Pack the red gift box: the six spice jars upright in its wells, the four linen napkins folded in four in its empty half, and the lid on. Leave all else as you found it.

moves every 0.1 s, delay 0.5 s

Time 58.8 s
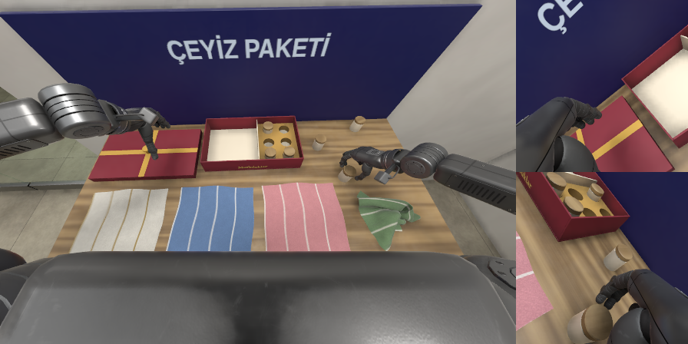C561 R587641326500600500450500586048t515515625i523578625m507578626r490540566l479539559e637561245 L428603331500600500500500400096t515512623i521394624m504394625r487393622l472396602e366545257 E500560

Rr500500497
Rt501518496i499491498m500489497r500500497l501501497
hold
Rr500500497l500500498
Rr499500497l500500498
hold
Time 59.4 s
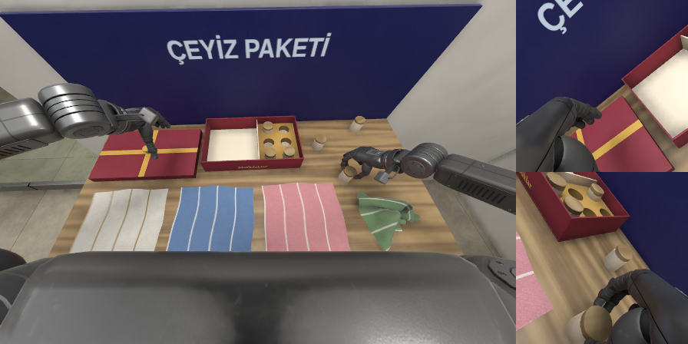C561 R587641326500600500450500586038t515519624i524572625m506573626r491540564l479539558e637561245 L428603331500600500500500400096t515512623i521394624m504394625r487393622l472396602e366545257 E500560

Rm499490497r500501498l500501498
hold
hold
R499492500r499501499l500501499
R499484500
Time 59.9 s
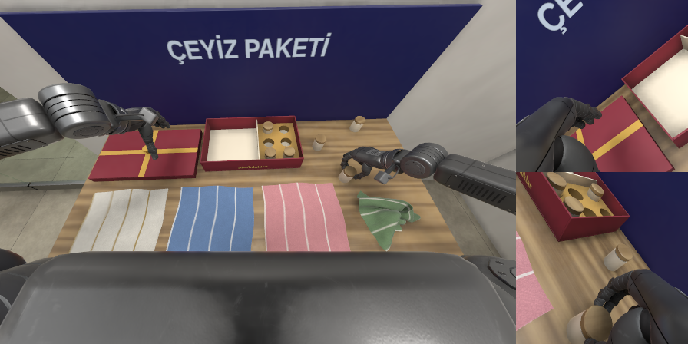C561 R587641326500600500450500586037t515520624i524572625m507572626r490540560l479540554e637561245 L428603331500600500500500400096t515512623i521394624m504394625r487393622l472396602e366545257 E500560

R500474501
R500467501r500501499
R499463500
R497463501
R488467506
R477472512499499500500
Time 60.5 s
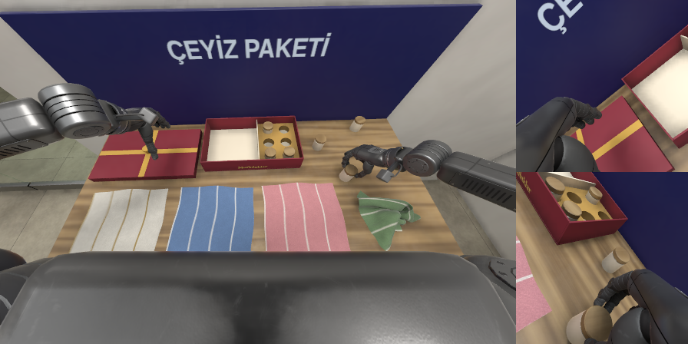C561 R587638325500600500450500586037t515520624i524572625m506572626r490541557l478542551e637560244 L428603331500600500500500400096t515512623i521394624m504394625r487393622l472396602e366545257 E500560

R465482518499498500500
R457492522500497500500e490523540
R452498524e486525545
R451499525500498500500e481525548
R451499524500497500500e477523548
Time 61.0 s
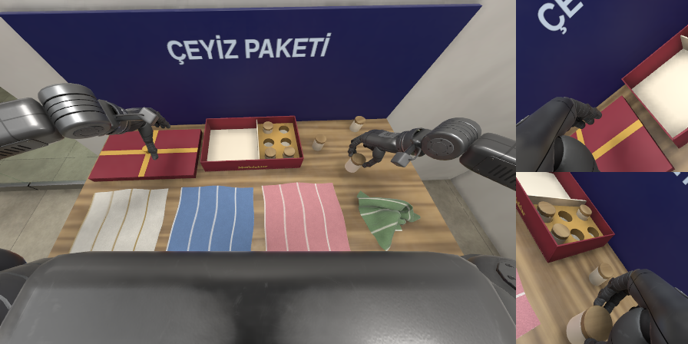C561 R584621327500600500450500586037t515520624i524572625m506572626r490542556l478542551e638556242 L428603331500600500500500400096t515512623i521394624m504394625r487393622l472396602e366545257 E500560

R452499524
R452498524501497500500
R452498523
R453498523500497500500
R452499523500497500500
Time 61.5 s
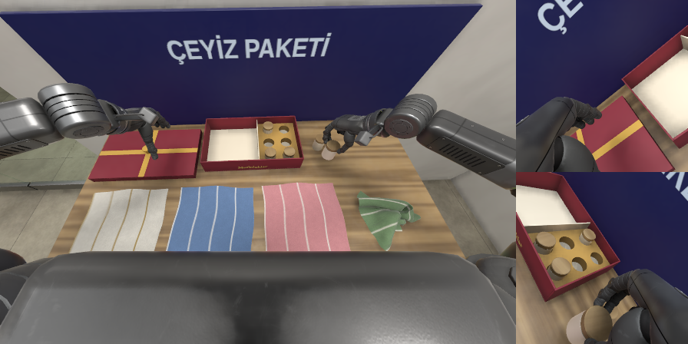C561 R562618338500600499446500584037t515520624i524572625m506572626r490542556l478542551e632567261 L428603331500600500500500400096t515512623i521394624m504394625r487393622l472396602e366545257 E500560

R452499524
R453500523501498500500e460504534
R454502523501497500500
R458506520501497500500
R471513513
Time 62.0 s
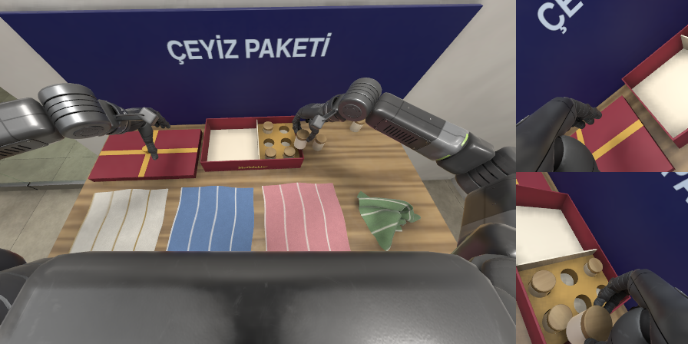C561 R538617350500600499442501581037t515520624i524572625m506572626r490542556l478542551e618576283 L428603331500600500500500400096t515512623i521394624m504394625r487393622l472396602e366545257 E500560

R486518506
R498522501
R501521499
R502518499t500518496i499491498m500490497r500501499
R501512499
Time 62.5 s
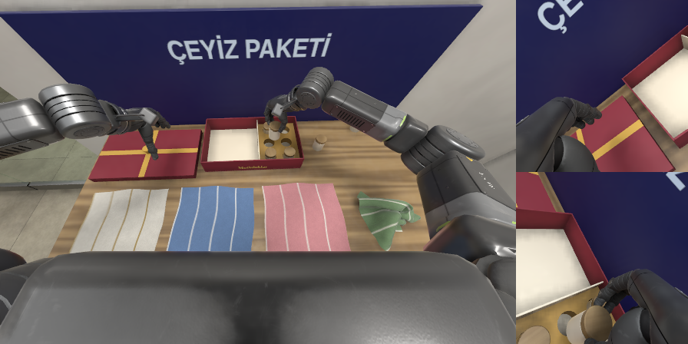C561 R515620362501600500438501579037t515520624i524572625m506572626r490542556l478542551e598579299 L428604331500600500500500400096t515512623i521394624m504394625r487393622l472396602e367545257 E500560

R501506499
hold
R501499499
hold
hold
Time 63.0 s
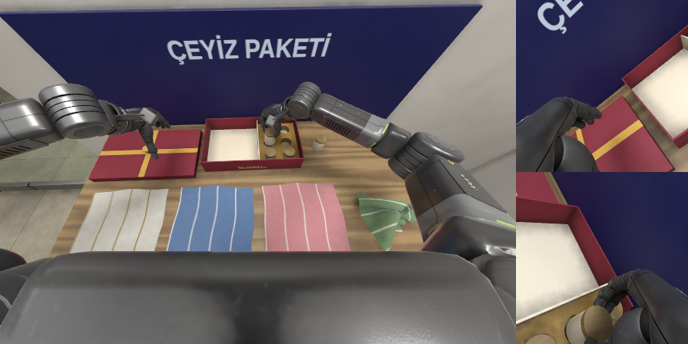C561 R513630363500600500439500579037t515520624i524572625m506572626r490543556l478542551e593584300 L428604331500600500499500400096t515512623i521394624m504394625r487393622l472396602e366545257 E500560

hold
hold
R502498498
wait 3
R500499501
R499499502
R499500504
R499502504
